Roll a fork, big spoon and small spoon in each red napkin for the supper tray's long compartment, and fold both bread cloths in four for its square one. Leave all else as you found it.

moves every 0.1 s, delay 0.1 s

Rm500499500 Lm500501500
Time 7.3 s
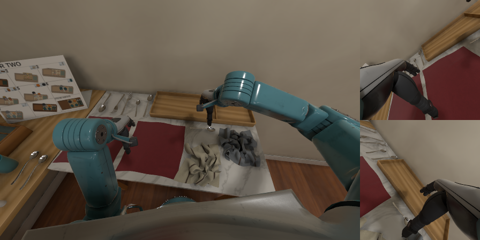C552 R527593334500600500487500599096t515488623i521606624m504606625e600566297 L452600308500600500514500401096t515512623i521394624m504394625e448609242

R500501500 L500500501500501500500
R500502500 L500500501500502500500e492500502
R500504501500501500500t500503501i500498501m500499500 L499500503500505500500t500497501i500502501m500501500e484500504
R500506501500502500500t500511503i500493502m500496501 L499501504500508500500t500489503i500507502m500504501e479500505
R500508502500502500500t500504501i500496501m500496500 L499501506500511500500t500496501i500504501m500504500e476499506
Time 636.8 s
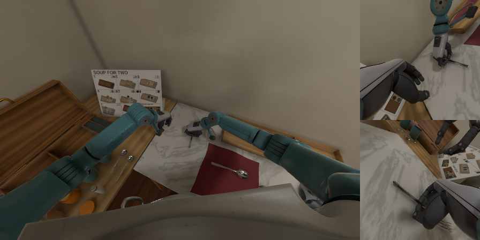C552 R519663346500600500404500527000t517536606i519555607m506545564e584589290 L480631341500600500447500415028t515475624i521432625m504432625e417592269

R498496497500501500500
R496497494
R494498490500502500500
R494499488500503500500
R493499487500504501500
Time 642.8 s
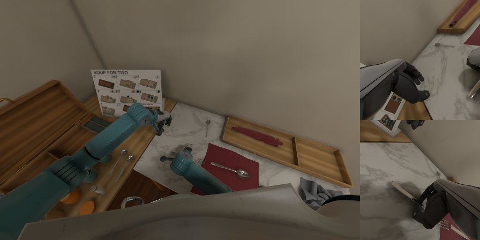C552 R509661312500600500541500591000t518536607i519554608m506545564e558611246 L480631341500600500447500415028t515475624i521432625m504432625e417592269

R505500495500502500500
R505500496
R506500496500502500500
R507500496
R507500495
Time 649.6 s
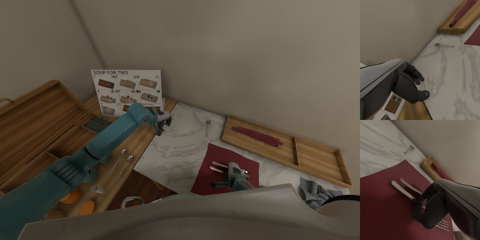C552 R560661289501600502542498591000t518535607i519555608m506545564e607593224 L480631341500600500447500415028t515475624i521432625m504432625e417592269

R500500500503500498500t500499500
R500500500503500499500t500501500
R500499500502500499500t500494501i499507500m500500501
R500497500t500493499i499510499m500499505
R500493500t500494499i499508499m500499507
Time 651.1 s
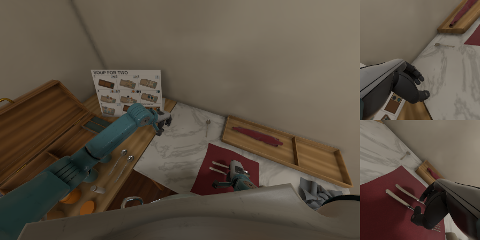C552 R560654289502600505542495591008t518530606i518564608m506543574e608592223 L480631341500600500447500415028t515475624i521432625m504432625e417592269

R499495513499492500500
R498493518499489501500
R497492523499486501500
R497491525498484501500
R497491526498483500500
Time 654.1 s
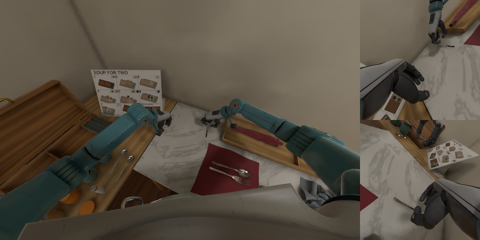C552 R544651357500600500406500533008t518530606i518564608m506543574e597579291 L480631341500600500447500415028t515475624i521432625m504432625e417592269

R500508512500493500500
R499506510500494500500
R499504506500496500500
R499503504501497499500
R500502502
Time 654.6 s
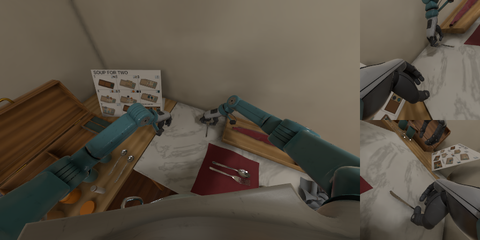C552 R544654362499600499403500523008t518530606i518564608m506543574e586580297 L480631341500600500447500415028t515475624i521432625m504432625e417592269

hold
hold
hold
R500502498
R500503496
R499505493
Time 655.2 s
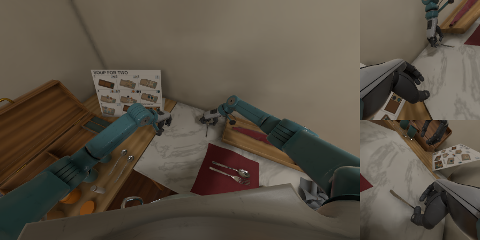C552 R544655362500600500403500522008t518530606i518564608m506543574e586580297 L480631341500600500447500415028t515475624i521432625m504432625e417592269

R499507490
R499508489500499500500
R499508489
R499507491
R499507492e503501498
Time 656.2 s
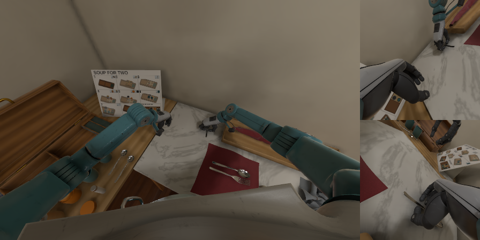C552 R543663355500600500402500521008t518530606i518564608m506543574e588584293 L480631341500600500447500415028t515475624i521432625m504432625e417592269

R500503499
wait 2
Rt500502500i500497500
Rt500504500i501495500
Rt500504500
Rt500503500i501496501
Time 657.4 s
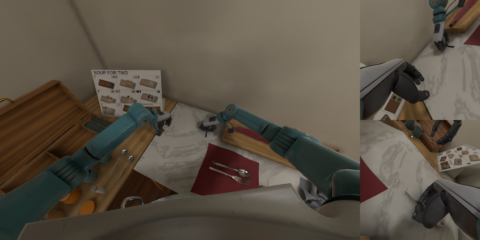C552 R543663355500600500402500521000t518536607i519555608m506543574e588584293 L480631341500600500447500415028t515475624i521432625m504432625e417592269

Rt500501498i500498498m500500499
Rt500502498i500498498m500500497
Rt500503498i500497499
Rm500500497
Rm500500497
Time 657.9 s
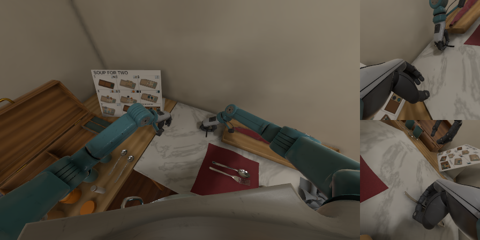C552 R543663355500600500402500521000t518536605i519555607m506543571e588584293 L480631341500600500447500415028t515475624i521432625m504432625e417592269

Rm500500497
Rm500500497
Rm500500497
hold
Rm500501498
hold
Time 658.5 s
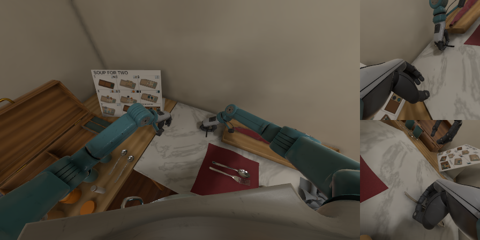C552 R543663355500600500402500521000t518536605i519554607m507544566e588584293 L480631341500600500447500415028t515475624i521432625m504432625e417592269

hold
R501500499
R501499499
R500498499
R497497498500501501500
R495497495
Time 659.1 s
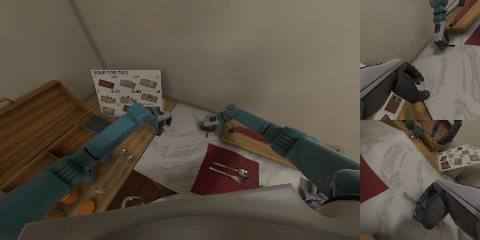C552 R543663354500600500402500521000t517536605i519554607m507544565e588584293 L480631341500600500447500415028t515475624i521432625m504432625e417592269

R494498492500502500500
R492499490500502500500
R490499489500503500500
R488499488500503500500t501502500i501497499m500500499
R489500488500503500500
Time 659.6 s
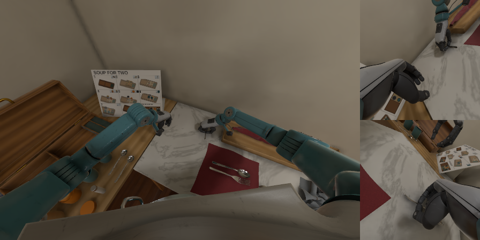C552 R539662350500600500403500524000t517537605i519554607m507544565e592584290 L480631341500600500447500415028t515475624i521432625m504432625e417592269

R489500488500503500500
R489500488500503500500
R489499488500503501500i500497498
R489499488500504501500
R489500489500506500500
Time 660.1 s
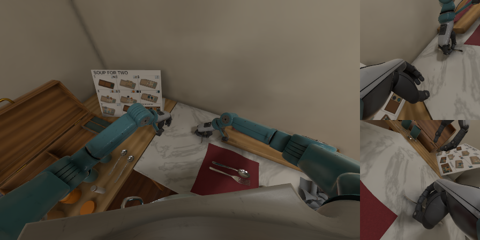C552 R533662344500600500405500530000t518537605i519554608m507544564e596585287 L480631341500600500447500415028t515475624i521432625m504432625e417592269

R490500489499508500500
R491500489499510500500
R491500490500511500500
R490500490500512500500
R490499490500513500500e502507491
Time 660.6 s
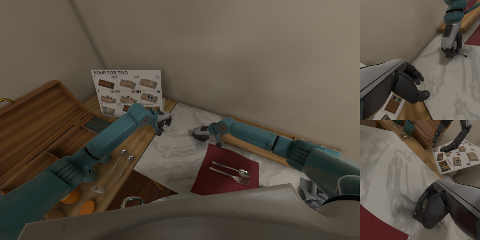C552 R528662337500600500411500546000t518537605i519553608m507544564e598587282 L480631341500600500447500415028t515475624i521432625m504432625e417592269

R490500489500513500500
R491500490500513500500
R491500490500513500500
R491500490500513500500
R490500490501513500500
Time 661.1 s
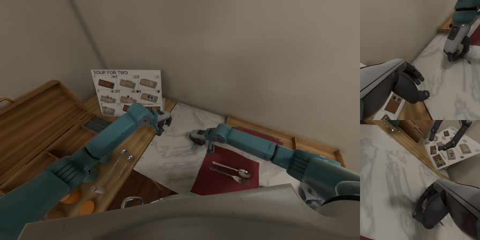C552 R523661332500600499423500564000t518537605i519553608m507544564e597592277 L480631341500600500447500415028t515475624i521432625m504432625e417592269

R491499490501513500500
R491499490500513500500
R491500491500513500500
R491500491500513500500
R493500492500513500500
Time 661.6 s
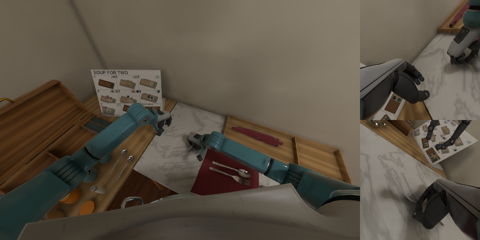C552 R518661327499600500441500581000t518537605i519553608m507544564e592599268 L480631341500600500447500415028t515475624i521432625m504432625e417592269

R495500493500513499500
R496500494500513499500
R497500495500513500500
R497500495500513500500
R497500495501513500500
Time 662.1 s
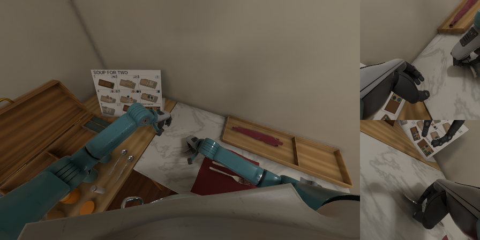C552 R516661323499600500464500593000t518537605i519553608m507544564e584606258 L480631341500600500447500415028t515475624i521432625m504432625e417592269

R497500495501512499500
R497500495500512499500
R497500496500513500500
R497501495500513500500e486504493
R497500495500513500500
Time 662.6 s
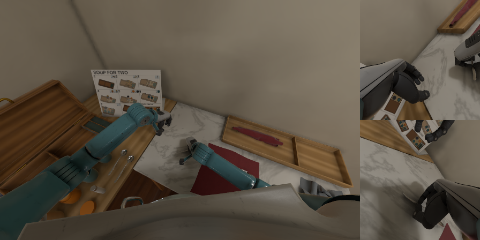C552 R514661321500600500485500599000t518537605i519553608m507544564e578608253 L480631341500600500447500415028t515475624i521432625m504432625e417592269

R497500495500513500500
R497500495500513500500
R498500496500513499500e488502498
R498500496500513499500e491501504
R497500496500513500500e490501502
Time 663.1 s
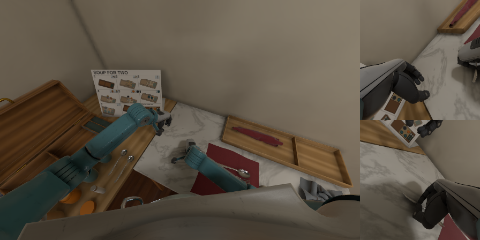C552 R513661319500600500509500600000t518537605i519554608m507544564e570610250 L480631341500600500447500415028t515475624i521432625m504432625e417592269

R497500495500513500500
R498500495500512500500
R499500495500511499500
R501500496500510499500
R504500495500508500500t499502499
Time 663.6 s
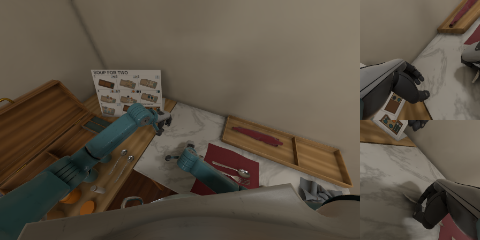C552 R512661316500600500531500595000t518537605i519554608m507544564e564611249 L480631341500600500447500415028t515475624i521432625m504432625e417592269

R506500495500506500500
R506500495500504500500
R505500497500503500500
R504500498500502500500
R503500498
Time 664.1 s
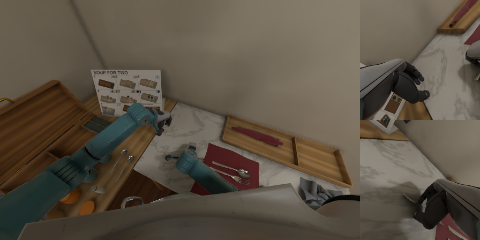C552 R514661314500600500541500591000t517537605i519554608m507544564e563611246 L480631341500600500447500415028t515475624i521432625m504432625e417592269

R502500499500501500500
hold
hold
R501500499
R503500498
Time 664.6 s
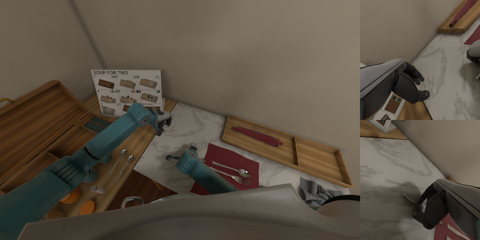C552 R515661313500600500542500591000t517537605i519554608m507544564e563611245 L480631341500600500447500415028t515475624i521432625m504432625e417592269

R506500497
R507499497
R508499496
R508500496
R508500496e511499501
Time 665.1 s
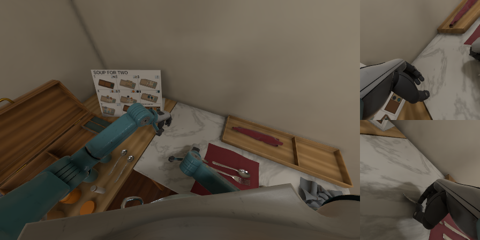C552 R519661311500600500542500591000t517537605i519554608m507544564e567611243 L480631341500600500447500415028t515475624i521432625m504432625e417592269

R508499497e512499503
R508499497e511499501
R507500496499500500500
R508500495
R508500496
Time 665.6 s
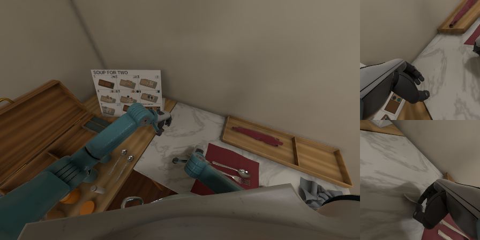C552 R523661309500600500542500591000t517537605i519554608m507544564e572610243 L480631341500600500447500415028t515475624i521432625m504432625e417592269

R506500497
R505500498
hold
hold
hold
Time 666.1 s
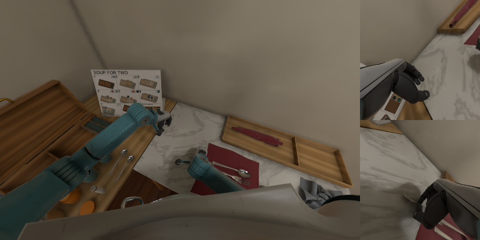C552 R525660308500600500542500591000t517537605i519554608m507544564e574610242 L480631341500600500447500415028t515475624i521432625m504432625e417592269

R502500499
R504500498
R506500497
R508499496
R509500495
R509500495
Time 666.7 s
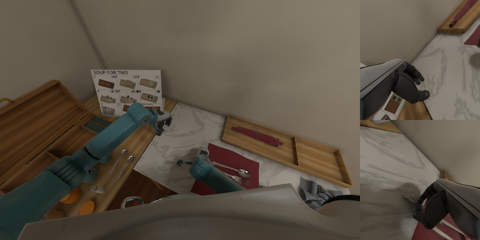C552 R528660307500600500542500591000t517537605i519554608m507544564e576610241 L480631341500600500447500415028t515475624i521432625m504432625e417592269

R508500496
R509500496
R509500496
R509500496
R509500496
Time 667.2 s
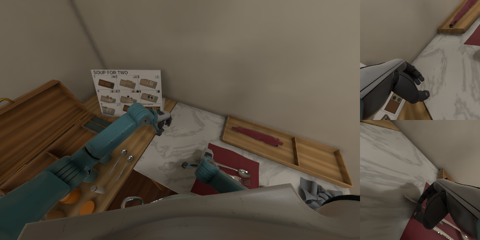C552 R532660305500600500542500591000t517537605i519554608m507544564e581609238 L480631341500600500447500415028t515475624i521432625m504432625e417592269

R509500496
R509500496
R509500496
R509500496
R509500496
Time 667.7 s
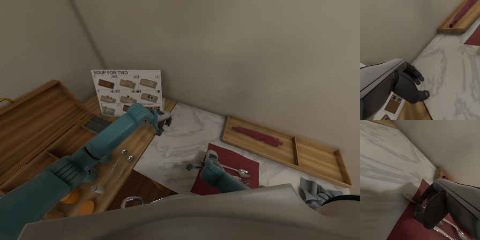C552 R537660303500600500542500591000t517537605i519554608m507544564e585607236 L480631341500600500447500415028t515475624i521432625m504432625e417592269

R509500496
R509500496
R509500496e510495499
R509499496
R509500496
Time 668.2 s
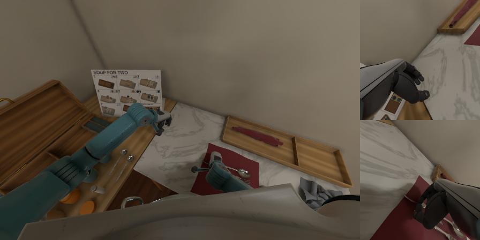C552 R542660301500600500542500591000t517537605i519554608m507544564e590605234 L480631341500600500447500415028t515475624i521432625m504432625e417592269

R509500496
R508500496
R509500496
R509500497
R509500496
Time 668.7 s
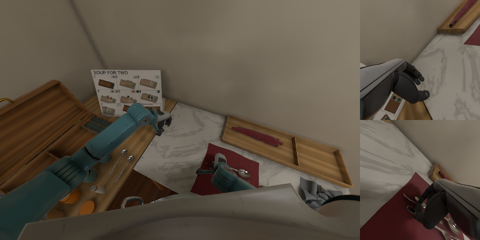C552 R547660299500600500542500591000t517537605i519554608m507544564e595603232 L480631341500600500447500415028t515475624i521432625m504432625e417592269

R509500496
R509500496
R507500497
R505500497
hold
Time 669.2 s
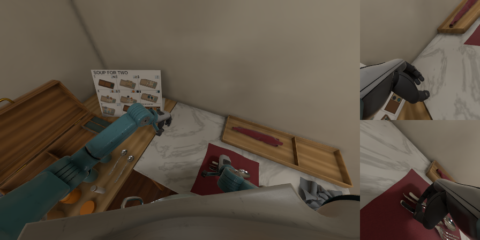C552 R551660297500600500542500591000t517537605i519554608m507544564e599600230 L480631341500600500447500415028t515475624i521432625m504432625e417592269

R501500500
hold
hold
R502501499
R503501498
R503501498
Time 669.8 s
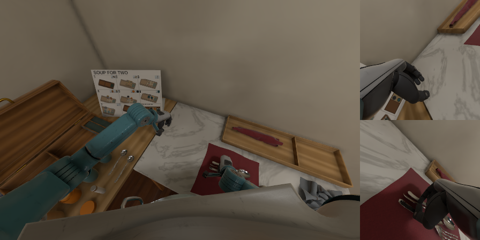C552 R553661296500600500542500591000t517537605i519554608m507544564e599600230 L480631341500600500447500415028t515475624i521432625m504432625e417592269

R503501499
hold
hold
hold
R500500500503500499500t500501500i500498499
R500500500505500497500t501500500i500499500
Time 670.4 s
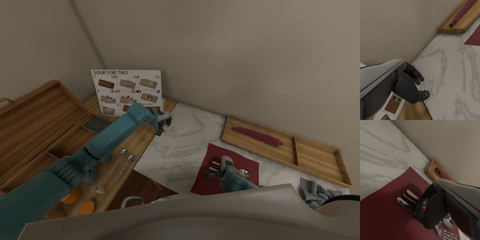C552 R554661296500600500542500591000t517537605i519554608m507544564e600599229 L480631341500600500447500415028t515475624i521432625m504432625e417592269

R500499499506500497500t500499500i500501500
R499498500505500498500
R499496500t500499500
R500493500t500498500i500502500
R500488500t500493501i499509500m500500502e505498502
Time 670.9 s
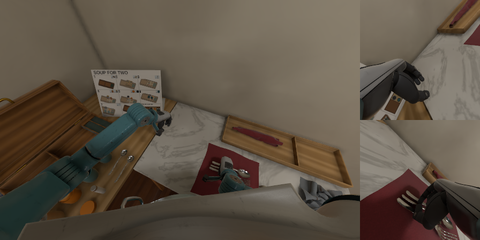C552 R553660296503600508542492590000t517536605i519554608m507544564e599599227 L480631341500600500447500415028t515475624i521432625m504432625e417592269

R500483499t500494501m500500506e505498503
R500477499t500497501m500499507
R500473499m500499507
R499474497
R498478496
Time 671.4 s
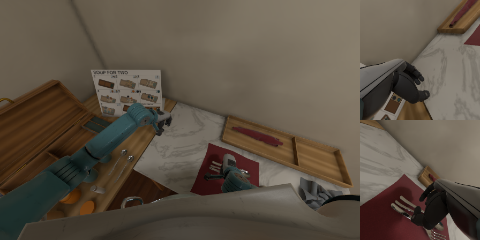C552 R554650296503600508542492590008t517530606i518563608m507543571e602598227 L480631341500600500447500415028t515475624i521432625m504432625e417592269

R499486498
Rm500500501
hold
hold
B500500499
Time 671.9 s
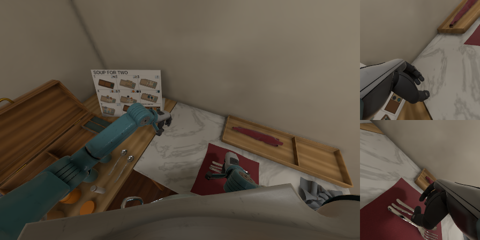C552 R553643295503600508542492590008t517531607i518563608m507543574e602597227 L480631341500600500447500415028t515475624i521432625m504432625e417592269

B499497493
B496491480
B492484466
B489479453
B487475442
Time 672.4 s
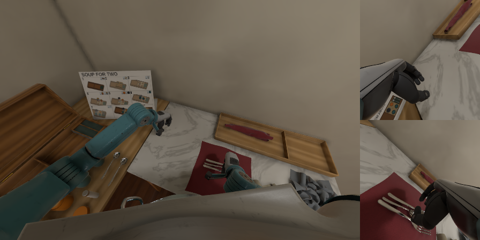C552 R553643295504600508542492590008t517531607i518563608m507543574e601597229 L480631341500600500447500415028t515475624i521432625m504432625e415592268

B486472434
B485469430
B484469428
R500500499 B484469429
B485471433
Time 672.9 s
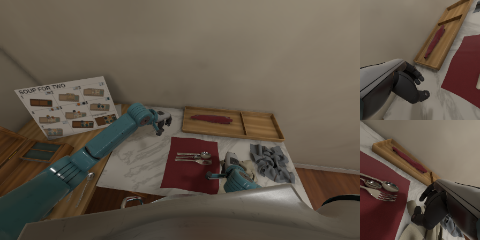C552 R553643295503600508542492590008t517531607i518563608m507543574e600597230 L480631341500600500447500415028t515475624i521432625m504432625e413592267

B487474440
B489478449
B491483461
B494489474
B498495488
